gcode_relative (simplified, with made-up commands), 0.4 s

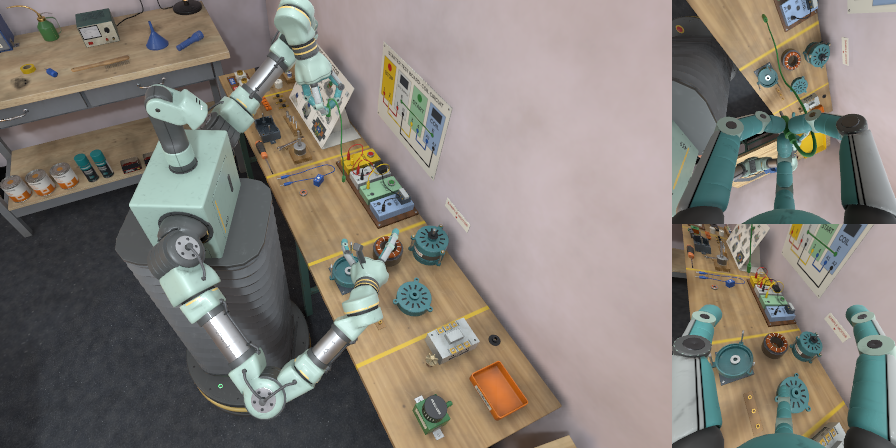R 502 -82 303, 15 93 -34, 97 -20 -11, 142, tips 0 -82 147, 71 41 147, -71 41 147. L 366 180 559, 30 -17 -94, 84 52 17, 8, tips 0 14 133, 6 -3 137, -13 -6 133. Base. Camera 428 -722 1220, -3 62 -78, 100 4 0

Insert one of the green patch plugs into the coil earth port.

T1 G91 G1 X0.4 Y-1.0 Z-0.3
T2 G91 G1 X0.6 Y-1.3 Z0.0 A0.0 B0.0 C0.0 S0.0
M100 (base) -23.0 25.2 6.0
